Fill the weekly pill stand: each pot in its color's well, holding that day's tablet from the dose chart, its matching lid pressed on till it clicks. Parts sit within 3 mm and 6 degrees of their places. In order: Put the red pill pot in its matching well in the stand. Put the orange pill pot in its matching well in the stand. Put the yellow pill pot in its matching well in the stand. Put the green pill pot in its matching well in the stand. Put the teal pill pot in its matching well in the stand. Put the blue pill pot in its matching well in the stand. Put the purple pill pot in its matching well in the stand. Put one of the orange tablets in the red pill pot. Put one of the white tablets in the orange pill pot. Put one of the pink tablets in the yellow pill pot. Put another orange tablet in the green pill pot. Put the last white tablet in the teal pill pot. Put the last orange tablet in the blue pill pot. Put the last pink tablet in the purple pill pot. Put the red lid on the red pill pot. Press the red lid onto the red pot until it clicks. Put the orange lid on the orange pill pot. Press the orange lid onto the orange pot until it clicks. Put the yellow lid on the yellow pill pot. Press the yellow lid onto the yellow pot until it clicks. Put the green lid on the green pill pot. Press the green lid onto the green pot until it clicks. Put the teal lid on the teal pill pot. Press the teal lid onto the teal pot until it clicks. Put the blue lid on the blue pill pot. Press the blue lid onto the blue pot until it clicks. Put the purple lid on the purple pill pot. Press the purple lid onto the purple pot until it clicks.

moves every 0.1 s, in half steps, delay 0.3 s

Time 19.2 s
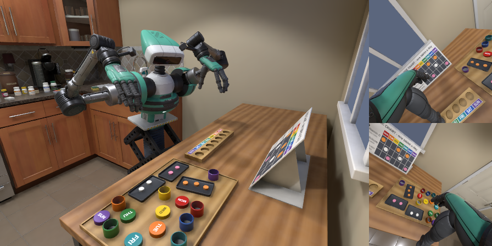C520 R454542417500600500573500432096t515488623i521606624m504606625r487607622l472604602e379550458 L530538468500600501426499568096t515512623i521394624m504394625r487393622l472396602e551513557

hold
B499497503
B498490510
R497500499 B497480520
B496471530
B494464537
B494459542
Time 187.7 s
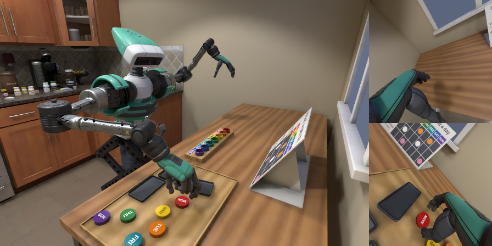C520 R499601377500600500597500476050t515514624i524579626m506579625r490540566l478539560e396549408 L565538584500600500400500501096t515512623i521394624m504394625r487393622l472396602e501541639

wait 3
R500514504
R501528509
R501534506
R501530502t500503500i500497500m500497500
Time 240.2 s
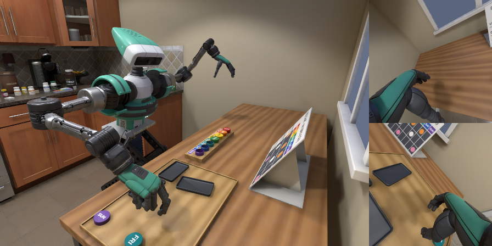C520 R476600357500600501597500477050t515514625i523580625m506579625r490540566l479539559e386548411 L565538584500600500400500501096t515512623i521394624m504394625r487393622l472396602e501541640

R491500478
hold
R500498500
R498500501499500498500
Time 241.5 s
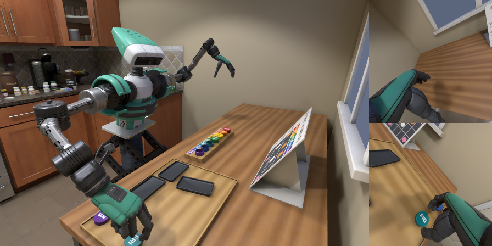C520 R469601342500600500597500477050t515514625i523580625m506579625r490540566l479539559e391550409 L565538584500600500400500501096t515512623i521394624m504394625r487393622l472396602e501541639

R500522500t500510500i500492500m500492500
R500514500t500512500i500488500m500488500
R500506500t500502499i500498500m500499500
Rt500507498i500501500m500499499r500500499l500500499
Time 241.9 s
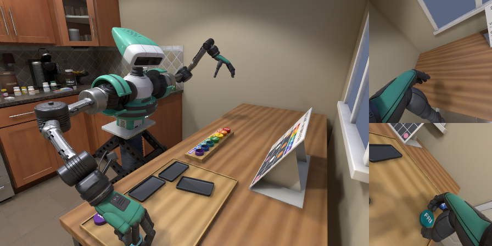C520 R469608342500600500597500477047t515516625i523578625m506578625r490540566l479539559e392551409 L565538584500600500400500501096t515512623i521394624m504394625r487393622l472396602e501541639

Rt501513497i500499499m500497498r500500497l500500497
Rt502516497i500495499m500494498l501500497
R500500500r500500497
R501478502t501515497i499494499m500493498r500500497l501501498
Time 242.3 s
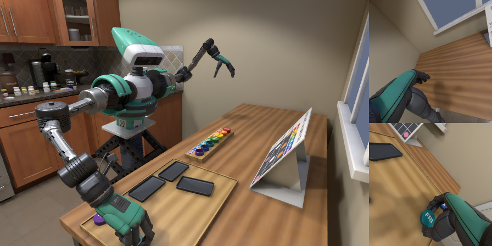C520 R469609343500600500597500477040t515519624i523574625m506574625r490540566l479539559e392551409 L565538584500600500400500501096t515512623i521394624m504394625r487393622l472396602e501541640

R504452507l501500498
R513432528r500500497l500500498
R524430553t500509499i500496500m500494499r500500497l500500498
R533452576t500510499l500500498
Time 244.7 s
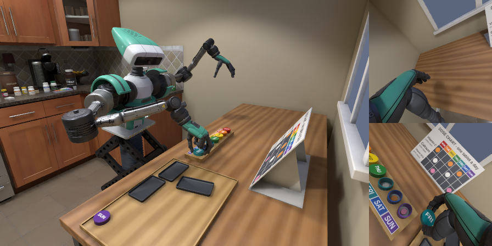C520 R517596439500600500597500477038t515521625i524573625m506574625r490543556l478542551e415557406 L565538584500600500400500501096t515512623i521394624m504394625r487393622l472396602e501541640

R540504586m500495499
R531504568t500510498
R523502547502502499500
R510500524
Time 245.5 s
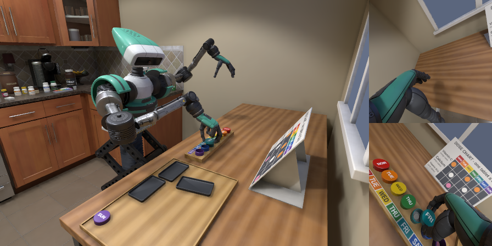C520 R532598468500600500597500476038t515521624i524573625m506574625r490543556l478542551e446563415 L565538584500600500400500501096t515512623i521394624m504394625r487393622l472396602e501541639

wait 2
R502504522
R507510541
R506512532
R502510511
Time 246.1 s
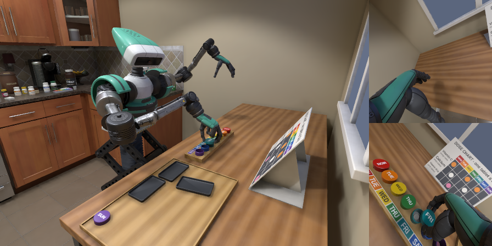C520 R532599469500600500597500476038t515521624i524573625m506574625r490543556l478542551e446563416 L565538584500600500400500501096t515512623i521394624m504394625r487393622l472396602e501541639

R500510500
R499510498
R498508501
R498504501t501507499i499497500m500496499
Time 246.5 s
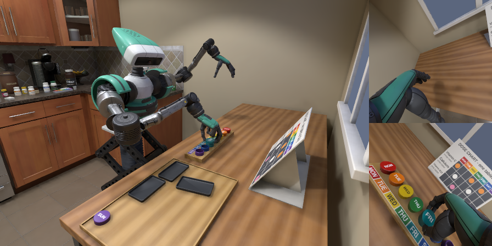C520 R533601474500600500597500476038t515521624i524573625m506574625r490543556l478542551e450564418 L565538584500600500400500501096t515512623i521394624m504394625r487393622l472396602e501541639

R500502500t500502500i500499500m500499500
Rt500499500i500501500m500501500
Rt500499500i500501500
Rt500498500i500502500m500502500
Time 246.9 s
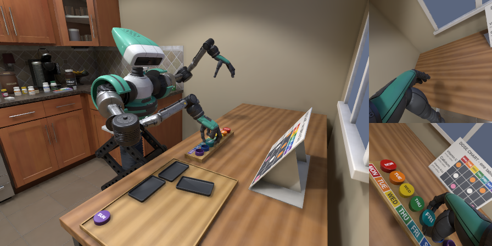C520 R533603474500600500597500476039t515520624i524574625m506574625r490543556l478542551e449565418 L565538584500600500400500501096t515512623i521394624m504394625r487393622l472396602e501541639

Rt500498500i500503500m500503500
Rt500497500i500503500m500503500
Rt500497500m500501500r500498502l500499501
Rr500498506l500499503
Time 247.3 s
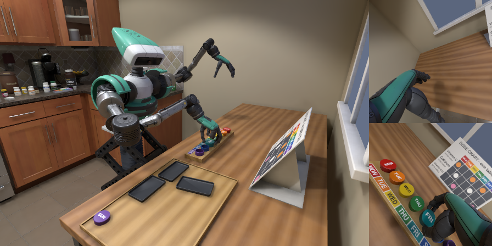C520 R533603474500600500597500476043t515518624i524575625m506576625r490543556l478542551e449565418 L565538584500600500400500501096t515512623i521394624m504394625r487393622l472396602e501541639

Rr500500505l500499503
Rr500500503l501499506
Rr500500502l501500503
Rr500500502l500500503
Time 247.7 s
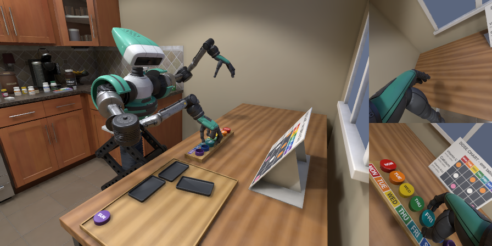C520 R533603474500600500597500476048t515515624i524578625m506578625r490541561l478541554e449565418 L565538584500600500400500501096t515512623i521394624m504394625r487393622l472396602e501541639

Rr500500502l500500502
Rr500500502
R500496500r500500502
R500484500r500500502
R498474501t500503500i500497500m500497500r500499502l501499501e504482500
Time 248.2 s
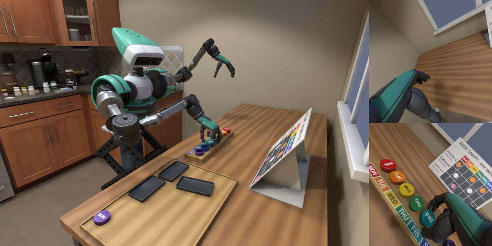C520 R533603474500600500597500476048t515515624i524578625m506578625r490541563l478540558e449565418 L565538584500600500400500501096t515512623i521394624m504394625r487393622l472396602e501541639

R498480501t500509500i500492500m500491500
R497490499t500512500i500488500m500488500
Rt500512500i500489500m500489500
Rt501504499i500497499m500497499
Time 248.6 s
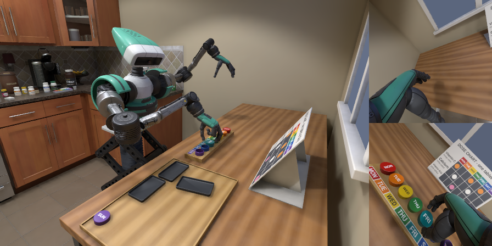C520 R533599474500600500597500476045t515516624i524576625m506576625r490540566l479539559e450563418 L565538584500600500400500501096t515512623i521394624m504394625r487393622l472396602e501541639

Rt502517495i499491498m500491497r500500498l500500498
R500500500t500502500i500498500m500498500r500501500l500501500
R500502500t501511497i499494499m500494498r500500499l500500499
R500504500t499494502i500502501m500502501r500500501l500500501
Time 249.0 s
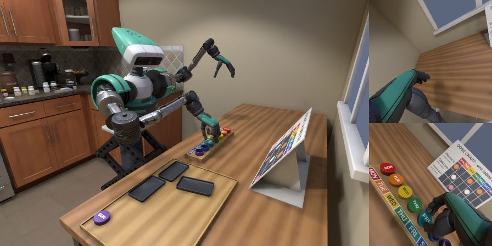C520 R532599474500600500597500476022t515528624i524565625m506565625r490540566l479539560e449563418 L565538584500600500400500501096t515512623i521394624m504394625r487393622l472396602e501541640

R500506500m500502501
R500508500i501503501
R500514500
R499520498
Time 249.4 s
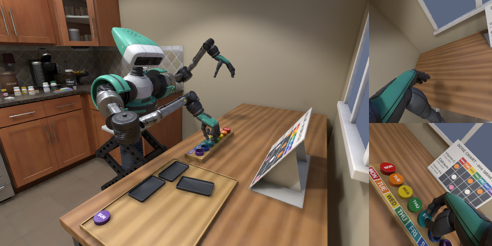C520 R532600474500600500597500476014t515533623i523562625m506562624r490540566l478539559e449563418 L565538584500600500400500501096t515512623i521394624m504394625r487393622l472396602e501541640

R497528499
R497534499499500503500
Rt500500501m500501501
hold
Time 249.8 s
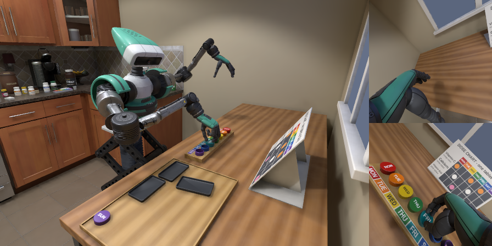C520 R533601474502600500597498477017t515530624i524562625m506563625r490540566l478539560e449564418 L565538584500600500400500501096t515512623i521394624m504394625r487393622l472396602e501541639

R499534498t501505499i500499500m500499500r500500499l501500499
Rt501509498i499496499m500496499r500500497l501500497
R499532498
R499522498r500500497l501500497
R498508497i500496499r500500497l501500497
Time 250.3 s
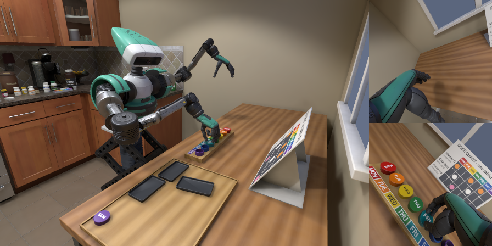C520 R533601474502600500597499477017t515531624i524563625m506562625r490540565l479539559e449564418 L564538584500600500400500501096t515512623i521394624m504394625r487393622l472396602e501541640

R501496497t501506499
R499482494t500501500i500499500m500501500r500500498l500500498
R491472478t500493501i500505501m500506501r500501500l500500501
R484472456t500484502i501513502m500514502r500500503
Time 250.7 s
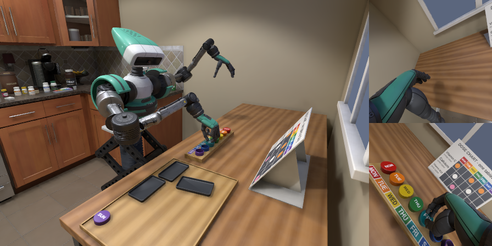C520 R532601474500600500597500477007t515537623i523560624m506559624r490540561l479539555e449564418 L565538584500600500400500501096t515512623i521394624m504394625r487393622l472396602e501541640

R476482428500502500500t500479501i500518501m500518501r500500504l500501504e441482466
R471492405500504500500t500483501i500514500m500514500r500500504l500500503e424482462
R467498395500504500500r500500502l500500503e415486466
R466500394498506501500r500500502
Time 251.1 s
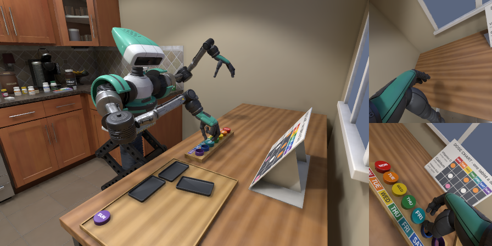C520 R530596467500600500597500476025t515528624i524568626m506569625r490540562l479539556e446562416 L565538584500600500400500501096t515512623i521394624m504394625r487393622l472396602e501541639

R466498394498506501500
R467500395500506500500
R467500395500508500500
R469500394500510500500
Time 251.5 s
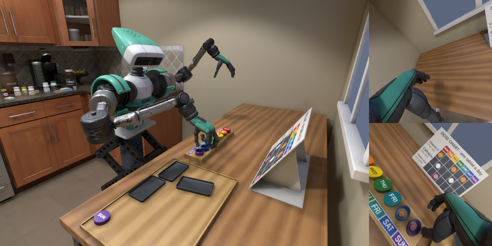C520 R523595444500600499596500472049t515515625i523579625m506579625r490540566l479539559e428559408 L565538584500600500400500501096t515512623i521394624m504394625r487393622l472396602e501541639

R467500395500510500500
R467502395500508500500
R467502395500508500500
R467502395500510500500
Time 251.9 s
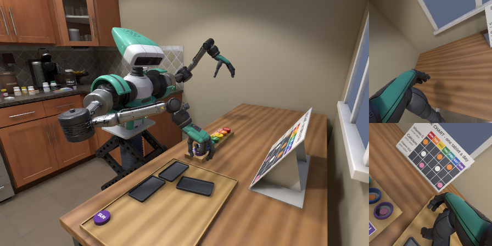C520 R515595419500600500594500466050t515514625i523579625m506579625r490540566l479539559e409556406 L565538584500600500400500501096t515512623i521394624m504394625r487393622l472396602e501541639

R467504395500510500500
R467506395498510501500
R467506395498510501500
R467506395500508500500
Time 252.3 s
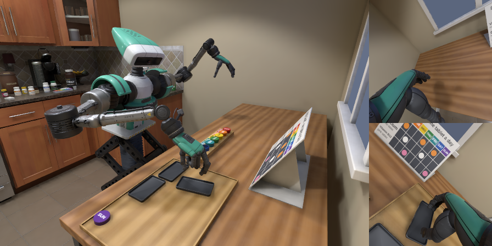C520 R508596395500600500591500460050t515514625i523579625m506579625r490540566l479539559e400553407 L565538584500600500400500501096t515512623i521394624m504394625r487393622l472396602e501541639

R467508395500508500500
R467508395500510500500e502494499
R470508396499508498500
R470506396499508498500
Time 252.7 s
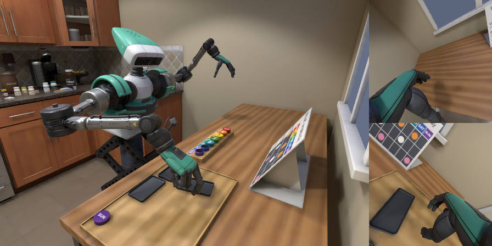C520 R501597375500600500589500454050t515514625i523579625m506579625r490540566l479539559e398553407 L565538584500600500400500501096t515512623i521394624m504394625r487393622l472396602e501541639

R468508397500506500500
R467508395498506501500
R469510399497506499500
R472508407499504498500
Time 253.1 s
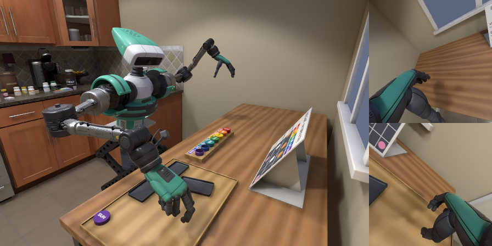C520 R493599349500600501586500449050t515514625i523579625m506579625r490540566l479539559e402553407 L565538584500600500400500501096t515512623i521394624m504394625r487393622l472396602e501541639

R477506425
R484506449498502501500
R493502474
hold
